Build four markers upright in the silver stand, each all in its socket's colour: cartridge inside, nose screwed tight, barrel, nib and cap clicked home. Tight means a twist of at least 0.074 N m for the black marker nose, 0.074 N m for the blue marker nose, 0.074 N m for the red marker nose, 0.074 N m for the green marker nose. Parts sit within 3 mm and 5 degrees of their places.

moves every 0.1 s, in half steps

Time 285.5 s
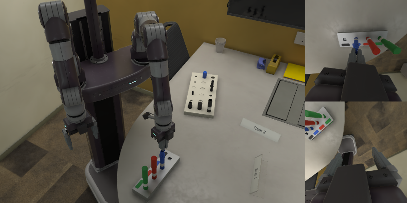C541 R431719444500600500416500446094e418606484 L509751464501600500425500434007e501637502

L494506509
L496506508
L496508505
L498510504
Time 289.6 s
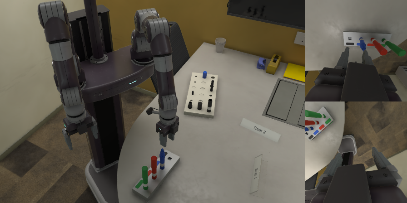C541 R431719445500600500416500446094e418606484 L516748471500600499432500426042e504633506

L585502576502486499500
L585508580502484499500
L581510585502484499500
L578512587502484499500
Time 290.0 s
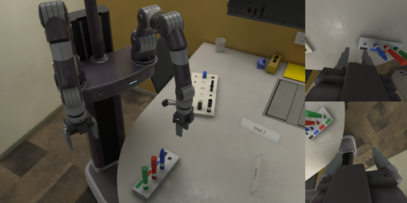C541 R431719444500600500416500446094e419606484 L534750488500600500441500419042e516631514

L575510587502486499500
L575512590502486499500
L571512592502486499500
L568512594502484499500
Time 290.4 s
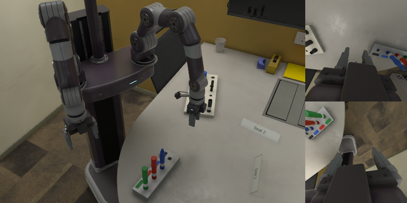C541 R431719445500600500416500446094e418606484 L549753506500600500450500414042e528631523

L566512598502484499500
L563512600502486499500
L558510601501486497500
L555510603502484499500
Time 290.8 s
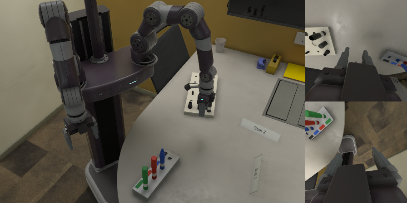C541 R431719445500600500416500446094e418606484 L562755526500600499460499409042e539633536

L552512605502484499500
L550512606502486499500
L545512607502486499500
L539512609502486499500
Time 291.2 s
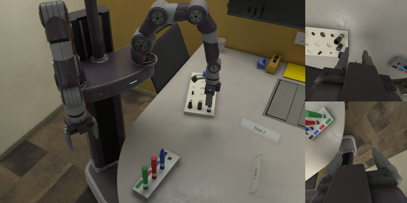C541 R431719445500600500416500446094e419606484 L572758548499600499470499405042e547635551

L536510611503486498500
L533510613503484498500
L530510612502484499500
L524512614503486501500
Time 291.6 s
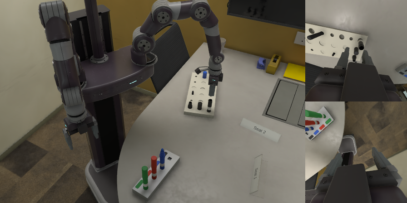C541 R431719445500600500416500446094e419606484 L579760571500600499480499402042e551639567

L519512615503486501500
L517510614502484499500
L514510614502484499500
L511510616503486498500
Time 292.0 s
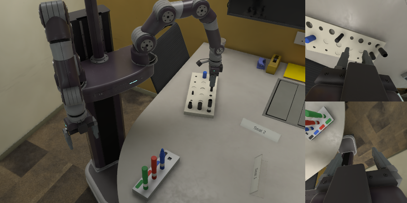C541 R431719445500600500416500446094e419606484 L583763594499600499491499400042e552643583

L506510616504486499500
L503510616503486501500
L499510614502486499500
L498510615502484499500
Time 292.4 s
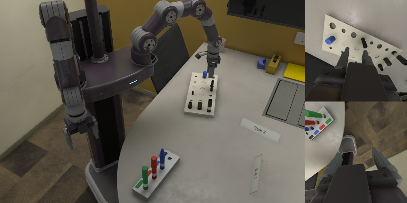C541 R432719445500600500416500446094e419606484 L584765618500600500501500400042e550649597

L495512614502484499500
L492516609503486501500
L489524592503486501500
L490530572502486499500
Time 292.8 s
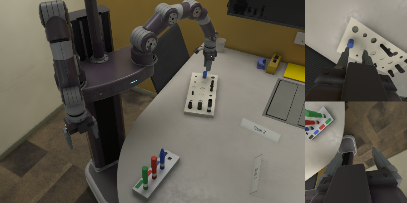C541 R431719445500600500416500446094e419606484 L583769639499600500512500401042e548658610

L493530543502488499500
L496524519502490499500
L498514504
hold
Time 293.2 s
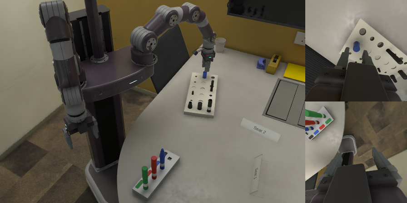C541 R431719445500600500416500446094e418606484 L582774643500600500518500402042e547665613

hold
hold
L500498500
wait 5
L498498497
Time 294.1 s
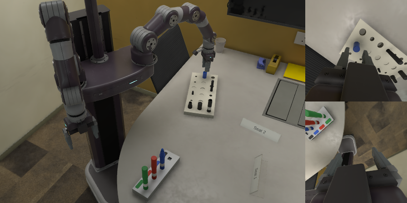C541 R431719445500600500416500446094e419606484 L582774643500600500517500402042e547665613

hold
L498498497
hold
hold
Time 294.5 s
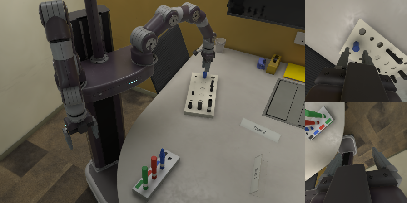C541 R431719445500600500416500446094e419606484 L582774643500600500517500402042e547665613

L496508498
L496520498
L496532498
L497538499
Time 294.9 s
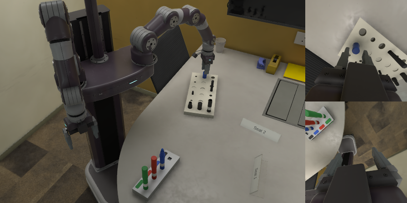C541 R431719445500600500416500446094e419606484 L582779642500600500517500402042e547668613

L496536498
L499524498
L499510498500500500500
hold
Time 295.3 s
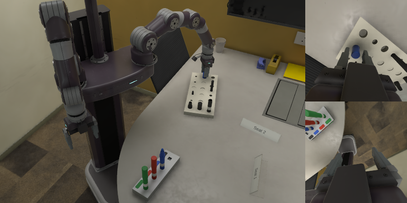C541 R431719445500600500416500446094e419606484 L582784642500600500517500402042e547673614

hold
L497498499500500500460
L499498498500500500460
L500498500500500500470
hold
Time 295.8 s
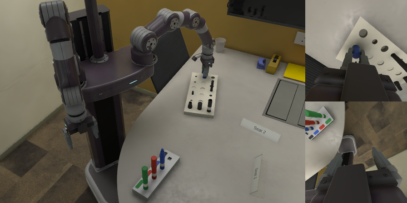C541 R431719445500600500416500446094e419606484 L582784642499600500517500402024e548674614

L497498499
hold
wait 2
L499488498500502500500
L499476498500506500500
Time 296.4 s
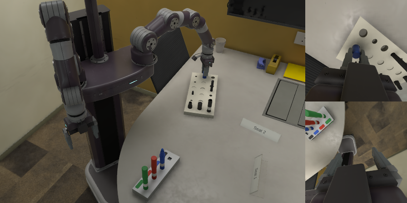C541 R431719445500600500416500446094e419606484 L582782642499600500516500401024e547673614

L499454496500510500500
L501434490500512500500
L503418472500514500500
L504416449498514501500
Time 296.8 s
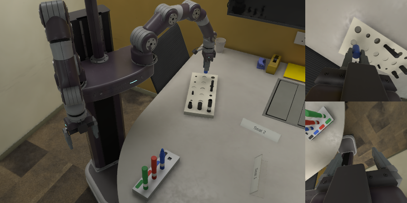C541 R431719445500600500416500446094e419606484 L582769639500600501507501400024e547661611

L506432423498514501500
L507452403498514501500
L505472393498514501500
L502482388497514499500
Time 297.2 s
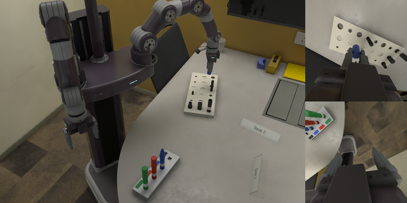C541 R431719445500600500416500446094e419606484 L583760619500600501497501400024e548647600

L498486386497514499500
L496486387500514500500
L493486386500514500500
L491486386497514499500
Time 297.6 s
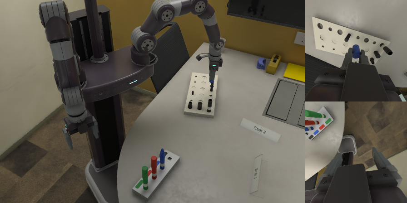C541 R431719445500600500416500446094e419606484 L583757595500600501487501401024e550640586

L486486386497514499500
L485486387498514501500
L480486388498514501500
L476486389497514499500
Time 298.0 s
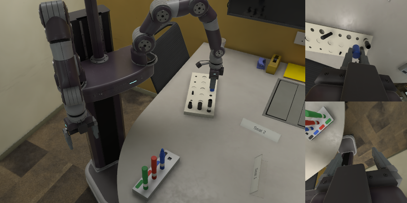C541 R432719445499600500416500446094e419606484 L579754572500600501477501403024e549635571

L471486389497514499500
L468486391498514501500
L465484394498514501500
L462484393497514499500
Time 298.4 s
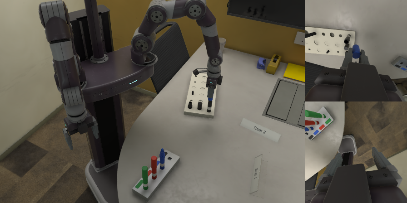C541 R431719445499600500416500446094e419606484 L573752550500600501467501406024e545631556

L457486394497514499500
L454486396498514501500
L451486398498514501500
L447486400497514502500
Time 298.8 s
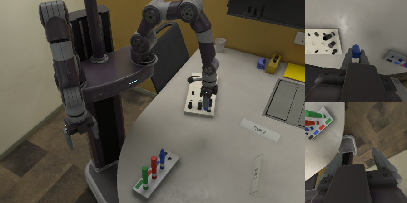C541 R431719445499600500416500446094e419606484 L564749528501600501458501409024e539628542

L443486401497514502500
L440486403498514501500
L436486405498514501500
L433486408498514501500
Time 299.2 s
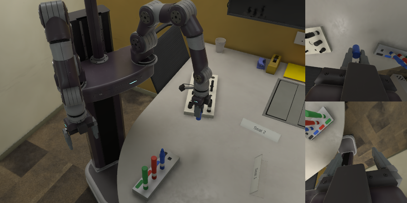C541 R431719445500600500416500446094e419606484 L551746508501600501449501414024e530627530

L431486409498514501500
L430486410498514501500
L426486412498514501500
L424486416497514502500
